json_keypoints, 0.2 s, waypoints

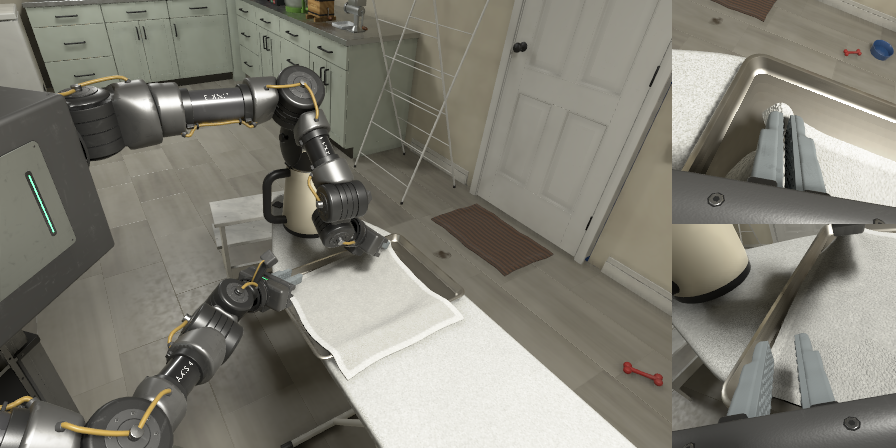R 377 374 939, 26 89 -38, 96 -28 0, 19. L 549 550 941, 45 65 -61, 82 -57 0, 4. Camera 641 -299 1596, -20 79 -58, 97 26 3
{"right": {"points": [344.9, 267.2, 984.5, 357.8, 379.3, 939.1, 395.2, 368.1, 939.0]}, "left": {"points": [495.4, 472.5, 1015.1, 559.2, 543.7, 941.5, 539.3, 557.3, 941.4]}}

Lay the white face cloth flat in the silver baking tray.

{"right": {"points": [341.6, 266.4, 986.0, 340.8, 382.5, 940.8, 405.0, 363.6, 940.7]}, "left": {"points": [494.1, 472.9, 1014.8, 558.4, 543.7, 941.1, 536.9, 558.4, 941.1]}}
